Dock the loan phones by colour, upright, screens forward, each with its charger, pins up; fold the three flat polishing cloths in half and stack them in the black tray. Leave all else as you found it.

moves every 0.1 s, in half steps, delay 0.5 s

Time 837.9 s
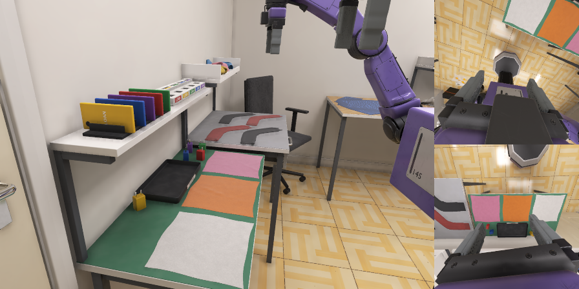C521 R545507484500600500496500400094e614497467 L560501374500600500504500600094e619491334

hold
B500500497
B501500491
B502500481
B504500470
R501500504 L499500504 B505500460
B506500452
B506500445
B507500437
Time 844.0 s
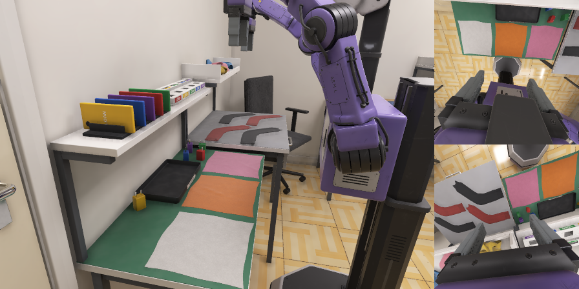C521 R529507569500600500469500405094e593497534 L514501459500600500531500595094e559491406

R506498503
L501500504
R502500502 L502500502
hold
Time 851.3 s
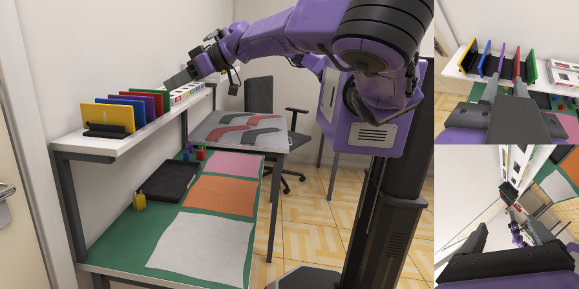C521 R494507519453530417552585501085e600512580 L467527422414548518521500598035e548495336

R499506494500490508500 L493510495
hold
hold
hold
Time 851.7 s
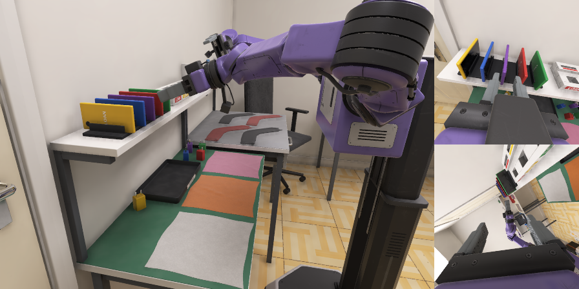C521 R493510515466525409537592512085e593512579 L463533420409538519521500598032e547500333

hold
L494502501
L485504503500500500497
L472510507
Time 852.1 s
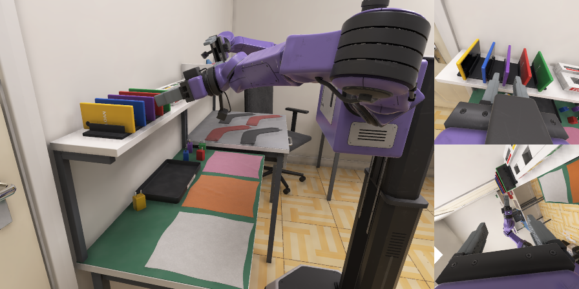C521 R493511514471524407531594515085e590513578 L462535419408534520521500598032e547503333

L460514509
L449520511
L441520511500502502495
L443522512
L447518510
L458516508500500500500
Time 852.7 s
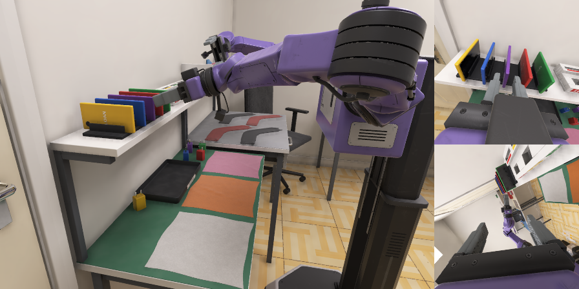C521 R493511514471524407531594515085e590513578 L460535419408534520521500598029e546502334

L470510507
L483506505
hold
L498500500
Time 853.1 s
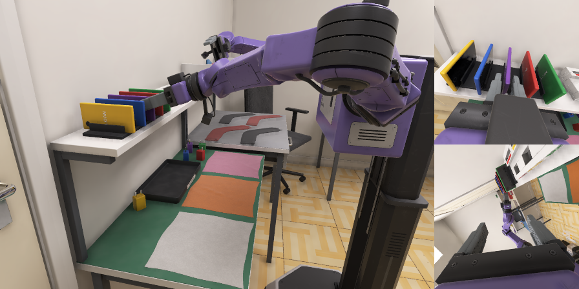C521 R493511514471524407531594515085e590513578 L450539421408534520521500598024e541501338

hold
hold
L500500500500500500476
hold
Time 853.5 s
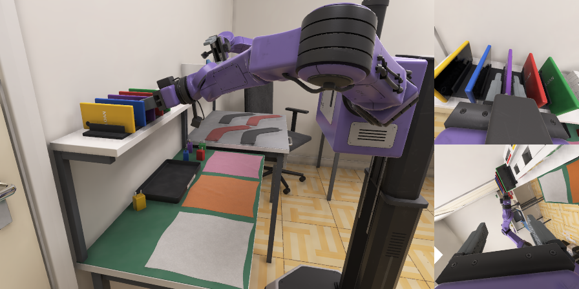C521 R493511514471524407531594515085e590513578 L444541422408534520521500598024e537501342

hold
hold
hold
hold
R503500496502504500500 L500494500
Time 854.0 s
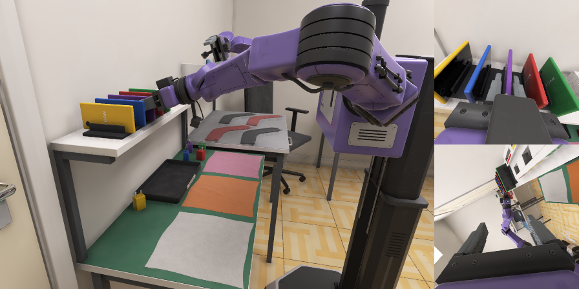C521 R493511514471524407531594515085e590513578 L444541422408534520521500598013e537501342

R508502491504510503500 L502488498
R513502484506520503500 L504476499
R518502479507526503500 L509466498
R520502479507528503500 L517452497
R517500483507526503500 L527442495
R512500488504518503500 L540434491
L552432494
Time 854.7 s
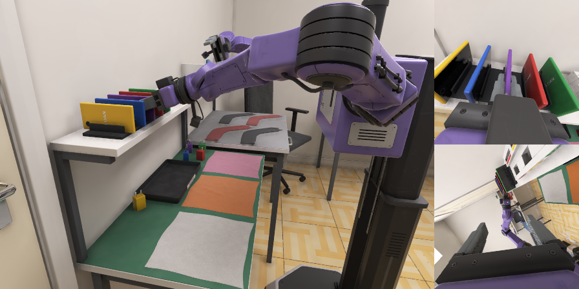C521 R493512513469525408531594515085e591513578 L444541422408534520521500598013e537501342

R503500496 L560438505502506498500
L563448524503514496500e529500477
L560464550507524493500e519502485
L556476572510534492500
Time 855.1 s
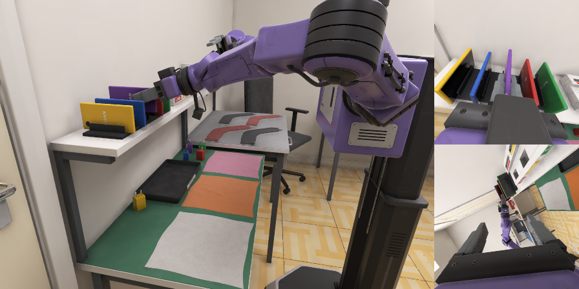C521 R496512510455528415531594514085e599514580 L446534422408534520521500598013e540498341

L555486588512540490500
L556490594512542490500
L555492596512542490500
L557492596514544490500
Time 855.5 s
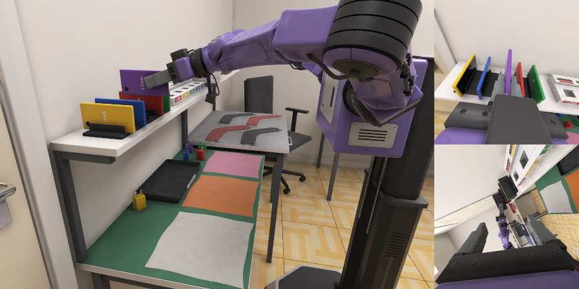C521 R496512509452528417531594513085e601514580 L456523422409535523524499597013e546497336

L557490596514544490500
L557492596514544490500
L557492596514544490500
L558492594514544490500
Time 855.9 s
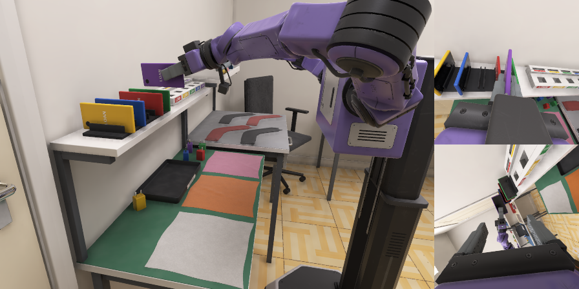C521 R496512509452528417531594513085e601514580 L465520435418538543543492590013e547496336

L560490595514544490500
L560490593514544490500e471488537
L557490588514542490500e462504538
L552490581512538490500
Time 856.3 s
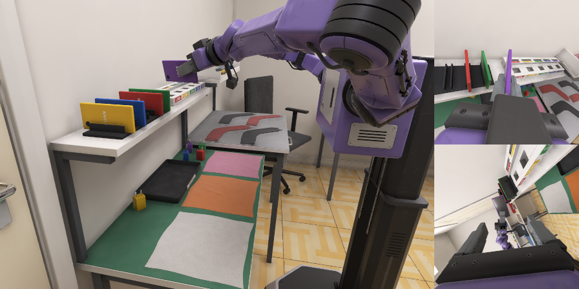C521 R496512509452528417531594513085e601514580 L474519451433538564563483576013e545494339

L541494565510530492500
L530494546507522495500
L518496526507514497500
hold
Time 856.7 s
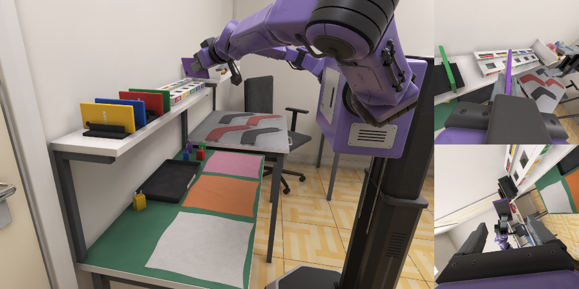C521 R496512509452528417531594513085e601514580 L484518467453536581578474557013e541491345

hold
hold
hold
R496502491
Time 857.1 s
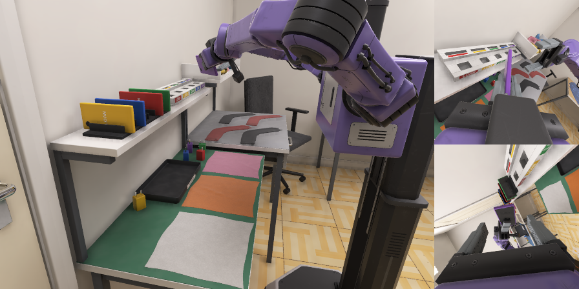C521 R496512509452528417531594513085e601514580 L491517478471533590586467540013e535494350

R490504478502502500497 L500500500
R480510456
R473514440
R466516431500502500500
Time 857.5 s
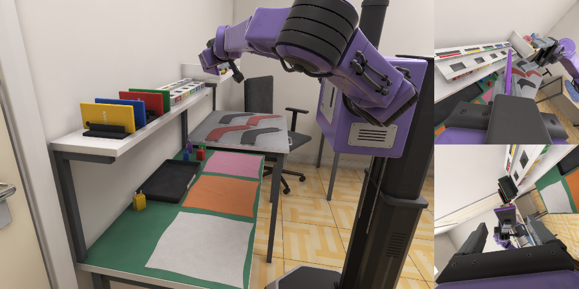C521 R496512509452528417531594513085e601514580 L492516480474532591587466536013e533496350

R464516430500502500496
R465516436
R469516447
R477512461
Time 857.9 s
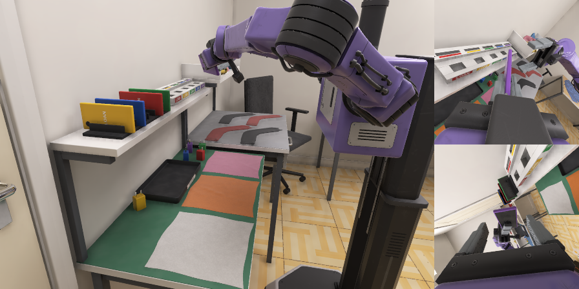C521 R494513505451529418531594514082e599513580 L492516480474532591587466537013e533496350

R485508473
hold
R497502493
hold
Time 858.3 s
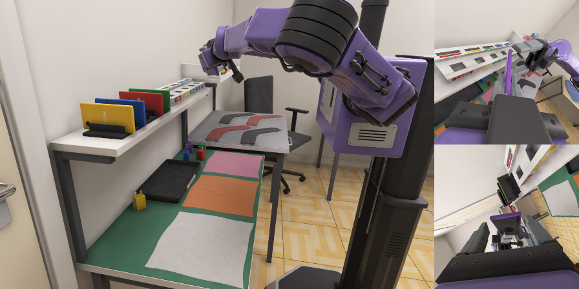C521 R488516494451529418532594514078e591510577 L492517480474532591587466537013e533496350

hold
hold
R502500500500500500460
R502500500500500500460
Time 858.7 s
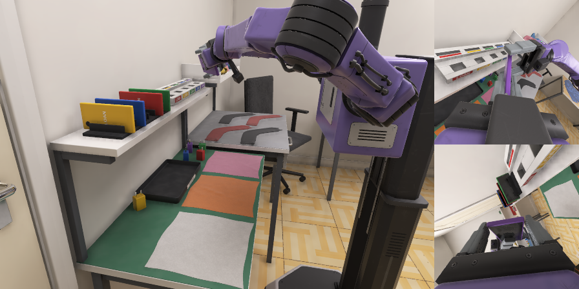C521 R486517489451529418532594514078e586509575 L492517480474532591587466536013e533496350

R502500500500500500460
R500500500500500500490
R500500500500500500490
R500500500500500500490
hold
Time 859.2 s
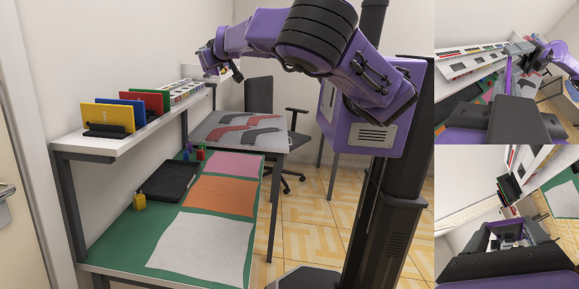C521 R486518489450529418532594514064e586509575 L492517480474532591587466537013e533496350

hold
hold
hold
L500500500500500500519
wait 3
R500498498
hold
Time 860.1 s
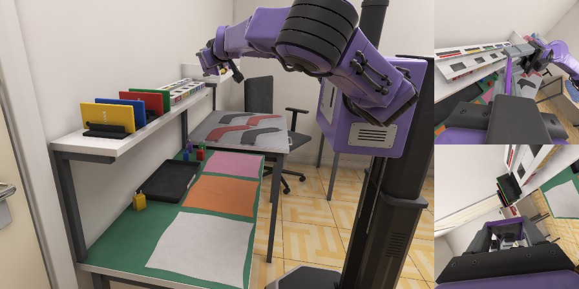C521 R486518489450528418532594514064e586509575 L492517480474532591587466537013e533496350

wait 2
L504496491
L508492479
L514484460
L517480444
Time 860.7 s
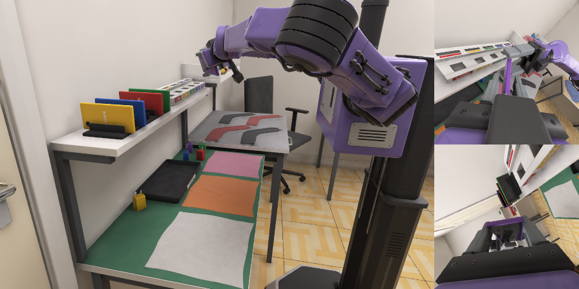C521 R486518489450529418532594514064e586509575 L492517480474532591587466537032e533496350

R502498502 L517478430500498500500
R499498506504500501500 L512480423498496502500
R496498520512502502500 L497492418495488503500
R494496533519502506500 L481504415493480505500e551522444
R490496551529504508500 L461520413491470506500e547520454
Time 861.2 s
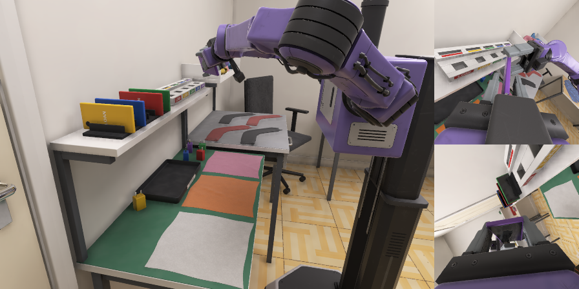C521 R486518489450529418532594514064e586509575 L493516477474532591587466537032e535497348

R488494565537506511500 L450530411488462508500e544520459
R486492573543506512500 L440534409488458510500
R485492579544506512500 L436536407486456512500
R485492581545506510500 L436538407486456512500
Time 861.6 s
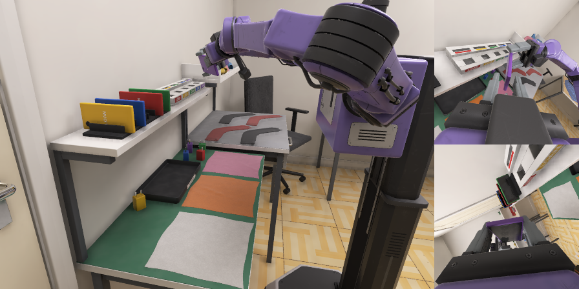C521 R485517490450530419531594516064e586509575 L495512465471532590586467539032e542501338

R485492581545506510500 L436538407486454510500
R485492581545506510500 L436538407488454510500
R485492581544506512500 L437538405488454510500
R485490581544508512500 L437538403486454512500
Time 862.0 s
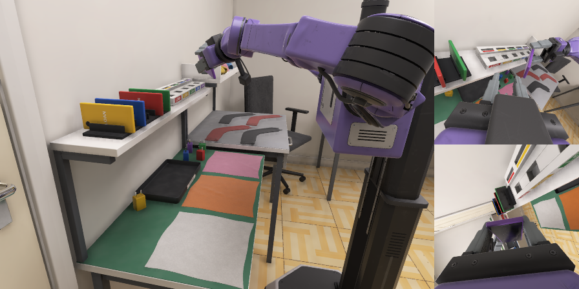C521 R484517500446542427526591533064e589505575 L488517450453536581578473557032e549505330

R485490579544506512500 L439536403486454512500
R485488581544506512500 L441536403486456512500
R485488581544506512500 L442534406488456510497
R485490581545506510500 L449532415488460510500
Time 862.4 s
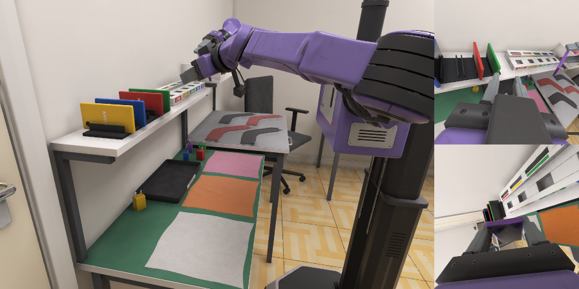C521 R481516513441555441522581554064e591501574 L477523435433538564563482576032e554509326

R485488581545506510500 L458526429490466508500
R485488581545506510500 L472518452493478507500
R485486581546506513500 L483510472495486503500
R485486581546506513500 L492504486
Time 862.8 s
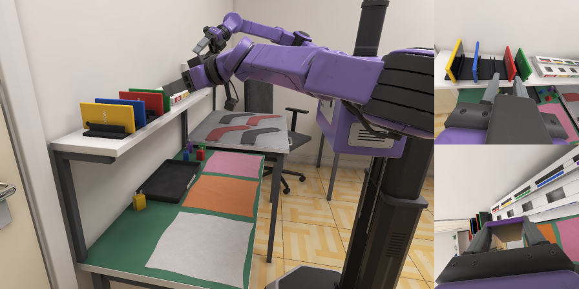C521 R479514526435564459519566573064e593497573 L467529419417537542542492590032e556513324

R487484581546506513500
R487484581544506512500
R485484581544506512500 L500500500
R482488574541506512500
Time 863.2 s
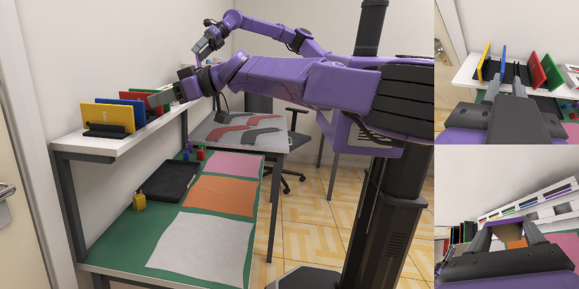C521 R476512540429567478518547587064e594495573 L460534407409535523524499597029e556515324

R475492567537506511500
R468502551527504507500
R458510537517502505500
R452518526509502504500
